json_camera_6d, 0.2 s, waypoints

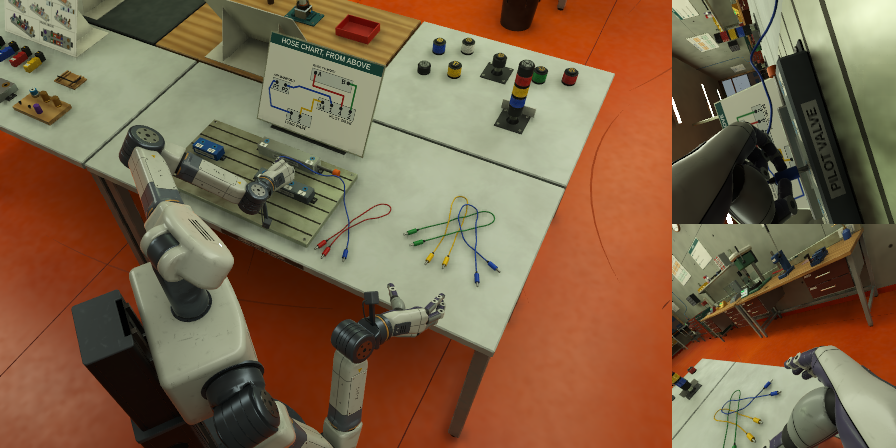R 184 161 1349, 24 -47 85, 96 22 -15, 96, tips 15 -12 123, 21 106 124, 4 106 125, -13 107 122, -28 104 102. L -185 -171 1823, -28 -41 87, -94 31 -16, 2, tips 17 -34 106, 18 -57 108, 6 -46 63, -10 -44 56, -22 -43 50. Base. Camera 1400, -4 -62 -78
{"right": {"position": [0.184, 0.161, 1.349], "rotation": [0.116, -0.854, -0.507, 0.964, 0.220, -0.150], "gripper": 0.096, "thumb": [0.015, -0.012, 0.123], "index": [0.021, 0.106, 0.124], "middle": [0.004, 0.106, 0.125], "ring": [-0.013, 0.107, 0.122], "little": [-0.028, 0.104, 0.102]}, "left": {"position": [-0.185, -0.171, 1.823], "rotation": [0.201, 0.858, 0.473, -0.938, 0.307, -0.159], "gripper": 0.002, "thumb": [0.017, -0.034, 0.106], "index": [0.018, -0.057, 0.108], "middle": [0.006, -0.046, 0.063], "ring": [-0.010, -0.044, 0.056], "little": [-0.022, -0.043, 0.050]}, "base": [0.000, 0.000, 0.000]}

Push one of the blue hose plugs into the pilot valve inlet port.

{"right": {"position": [0.184, 0.161, 1.349], "rotation": [0.116, -0.854, -0.507, 0.964, 0.219, -0.150], "gripper": 0.096, "thumb": [0.015, -0.012, 0.123], "index": [0.021, 0.106, 0.124], "middle": [0.004, 0.106, 0.125], "ring": [-0.013, 0.107, 0.122], "little": [-0.028, 0.104, 0.102]}, "left": {"position": [-0.185, -0.167, 1.827], "rotation": [0.201, 0.858, 0.473, -0.938, 0.307, -0.158], "gripper": 0.000, "thumb": [0.018, -0.042, 0.102], "index": [0.020, -0.049, 0.104], "middle": [0.006, -0.046, 0.063], "ring": [-0.010, -0.044, 0.056], "little": [-0.022, -0.042, 0.050]}, "base": [0.000, 0.000, 0.000]}
